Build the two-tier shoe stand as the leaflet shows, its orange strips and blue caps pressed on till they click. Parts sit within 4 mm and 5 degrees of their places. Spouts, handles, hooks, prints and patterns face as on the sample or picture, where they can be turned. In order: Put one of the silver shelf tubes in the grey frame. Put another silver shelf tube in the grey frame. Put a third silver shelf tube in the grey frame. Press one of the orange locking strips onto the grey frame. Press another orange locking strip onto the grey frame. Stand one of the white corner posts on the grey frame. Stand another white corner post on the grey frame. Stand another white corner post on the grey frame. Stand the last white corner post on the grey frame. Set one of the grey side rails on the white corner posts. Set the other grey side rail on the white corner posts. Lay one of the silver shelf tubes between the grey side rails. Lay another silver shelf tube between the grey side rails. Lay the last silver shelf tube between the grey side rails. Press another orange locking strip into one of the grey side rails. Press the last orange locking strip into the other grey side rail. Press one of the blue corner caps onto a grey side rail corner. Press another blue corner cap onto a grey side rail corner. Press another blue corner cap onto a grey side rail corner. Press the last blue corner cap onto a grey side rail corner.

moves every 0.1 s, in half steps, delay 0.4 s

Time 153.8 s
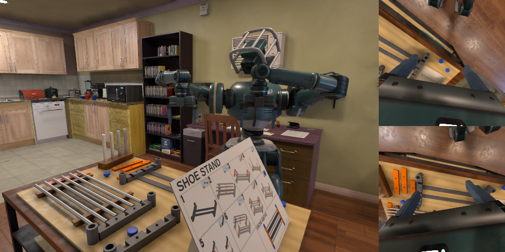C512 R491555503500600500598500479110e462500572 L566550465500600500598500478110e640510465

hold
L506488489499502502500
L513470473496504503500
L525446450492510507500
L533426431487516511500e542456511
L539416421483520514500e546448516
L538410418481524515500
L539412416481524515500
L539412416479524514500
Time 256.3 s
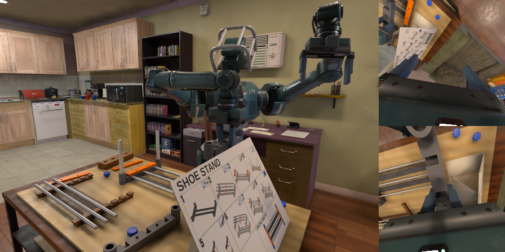C512 R528559424499600500581501441029e468504468 L599505416486594470597507476110e645493484

R499522502
R500526500
R500530500
R500530500
R500526500
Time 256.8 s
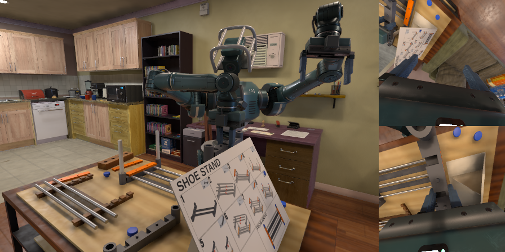C512 R528562424499600500581501441029e467506467 L599505416486594470597507476110e645493484

R500520500
R500526500
R500528500
R498526499
R498514499
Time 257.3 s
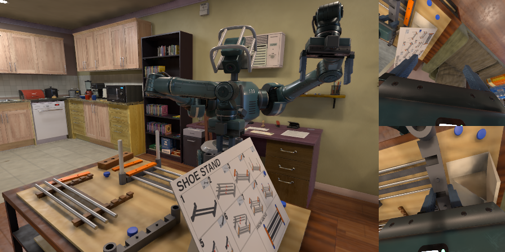C512 R528568424500600500581500441029e467508467 L599505416486594469597507476110e645493484

R498504499
R498500499
hold
hold
hold
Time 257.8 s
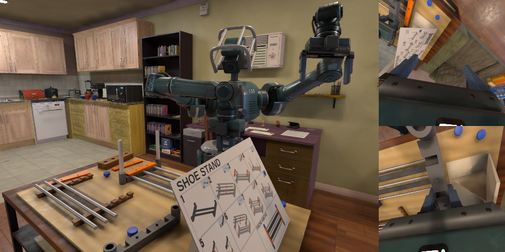C512 R528568424499600500581500441029e467508467 L599506416486594470597507476110e645493484

R499500502
R498502504500500500514
hold
hold
hold
R500496500
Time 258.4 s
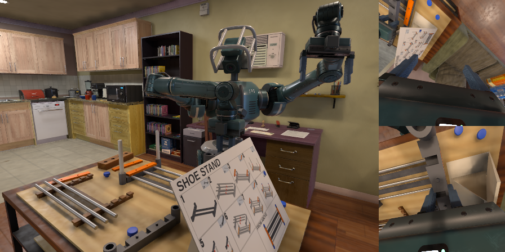C512 R528568424499600500581500441033e467508467 L599505416486594470597507476110e645493484

R501482498
R502464496500500500495
R503448499e509472505
R500440500
R492426493499500502500
R479422484498502504500
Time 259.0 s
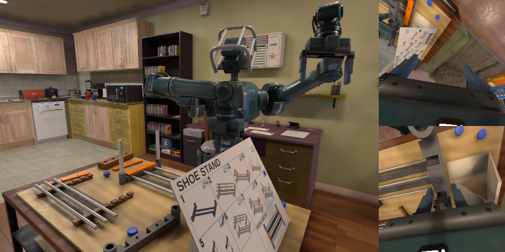C512 R528565424499600500581500441043e467507467 L599505416486594470597507476110e645493484

R448448462495504504500
R416484441493504505500
R396516427492504507500
R396532427493504508500
R400540429492504507500e486518501
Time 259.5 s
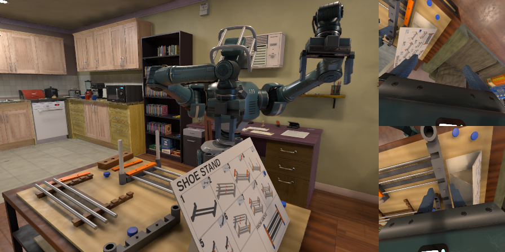C512 R525548422498600499580501441038e468500469 L599505416486594470597507476110e645493484

R400544429491504509500
R400548429491504509500
R403556431491504509500
R407568433489504508500
R414578440489504508500
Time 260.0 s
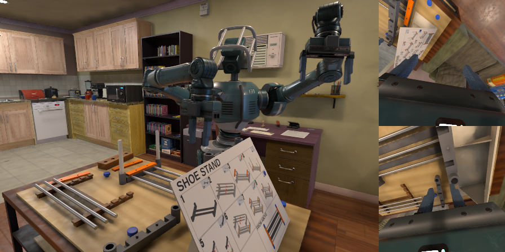C512 R500553403492599492578501438038e463505470 L599505416486594470597507476110e645493484

R431594451492504507500
R454610463492502507500
R473620478493502505500
R488616489494502503500
R496594495
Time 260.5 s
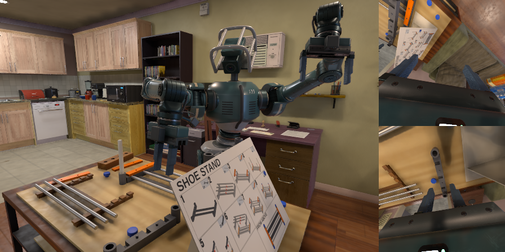C512 R476570387485598485576502435038e464516467 L599505416486594470597507476110e645493484

R501564498497500501500
R502530501
R502510501
R500500500
hold
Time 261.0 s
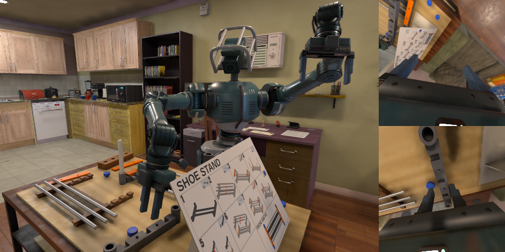C512 R471597383482597482575501434038e465528465 L599505416486594470597507476110e645493484

R500502500
R497518496
R495534493
R493542492
R493540492
R494530494
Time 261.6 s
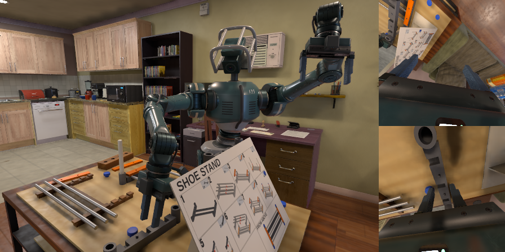C512 R471600383482597481575501434038e466529464 L599505416486594470597507476110e645493484

R497518496
R498508499
hold
hold
R500500500500500500462
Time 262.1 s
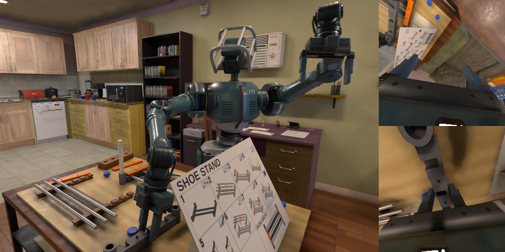C512 R469609381482597481575501434038e469535463 L599505416486594470597507476110e645493484

hold
hold
hold
hold
hold
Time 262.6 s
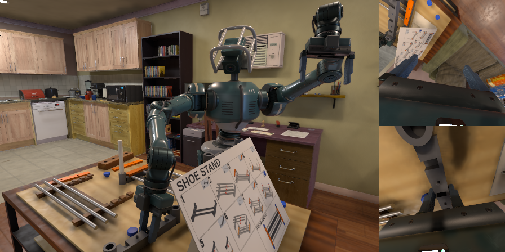C512 R469609381482597481575501434029e470535463 L599505416486594470597507476110e645493484

R500482500
R500464500
R501444498
R500434500
R500436500e493462505
R500444500
R502468501
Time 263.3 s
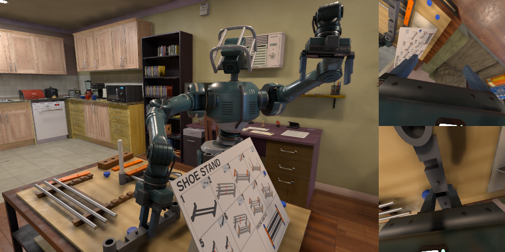C512 R469603381482597481575501434029e468532463 L599505416486594470597507476110e645493484

hold
R500498500
hold
hold
B497497502
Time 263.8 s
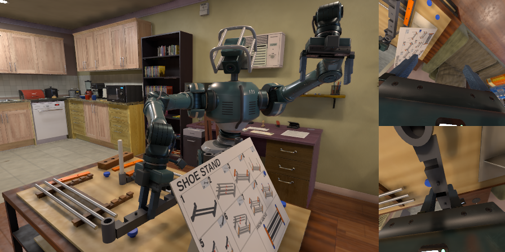C512 R469592381482597481575501434029e466525464 L599505416486594470597507476110e645493484

B490492506
B483486510
B476481514
B470476518
B464471522
B460467524
B457464526
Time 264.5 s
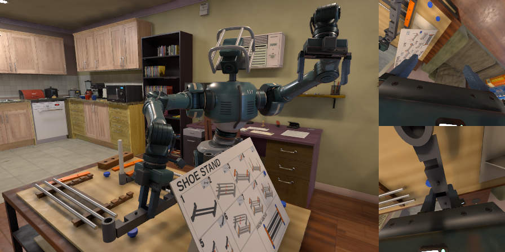C512 R468592383482597481576501435029e463525467 L597506421486594469597507478110e641493492

B455462528
B453461529
B453461529
B454462528
B456463527
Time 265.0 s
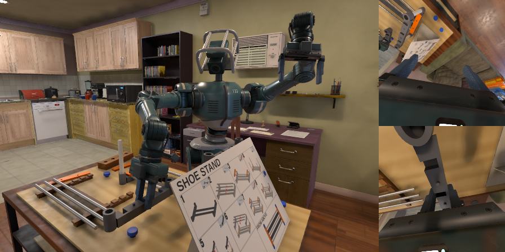C512 R464592394484597479581501442029e451525477 L589505442489594468599507486110e626493518

B458466525
B462469523
B467473520
R501500498 B473478517
B479483513
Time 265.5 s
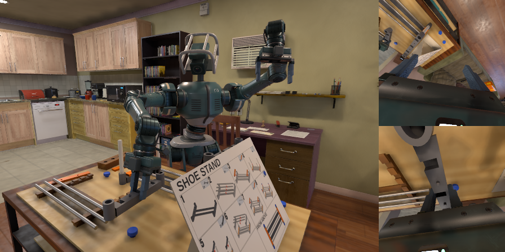C512 R457592406486597478587501450029e436525487 L577505467492594467600507497110e606493545

B486489509
B493494504
hold
hold
hold
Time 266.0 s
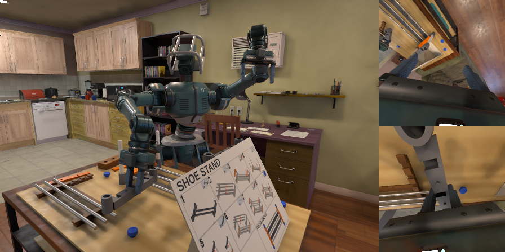C512 R452592413488597477590501456029e428526492 L568505481494594467600507503110e594493560

hold
hold
hold
R500476500500512496500
R502450501500524491500
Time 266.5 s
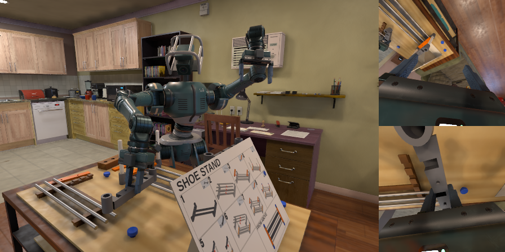C512 R452592413488597477590501456029e427526492 L568505482494594467600507503110e594493560

R501424503500542487500
R500414504501556485500
R502410505502564483500
R502416508504566484500
R501424514504566484500
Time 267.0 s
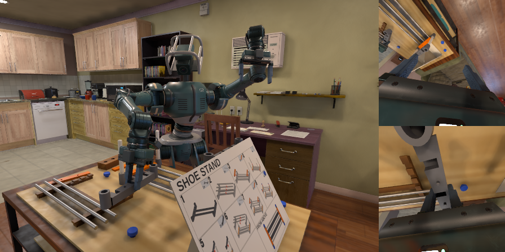C512 R452586413489597478584497446029e427522493 L567505482494594467600507503110e594493560

R500428521504568484500
R497434526506570485500
R497442535508570486500
R497450544508570489500
R495458552508568490500
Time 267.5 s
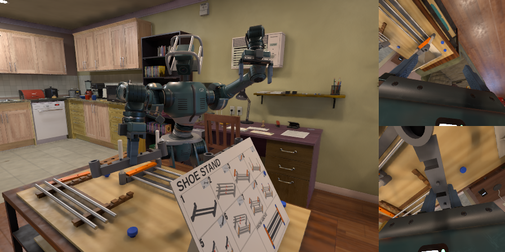C512 R452564415493599486539490409029e429514494 L567506482494594467600507503110e594493560

R493468558508570490500
R491476561509570491500e444482524
R492482564511570492500e448484524
R494486565513570493500
R494490565513572493500
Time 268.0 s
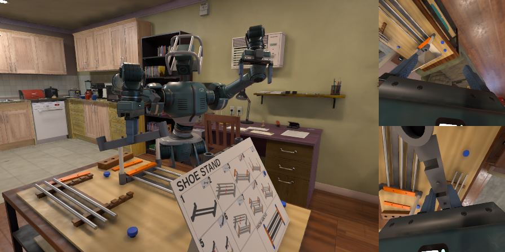C512 R451551426498600494477494403029e420508497 L567505482494594467600507503110e594493560

R494490565512572495500
R493492567513572498500
R493494567514570499500
R491496570516570500500
R492498573518570501500
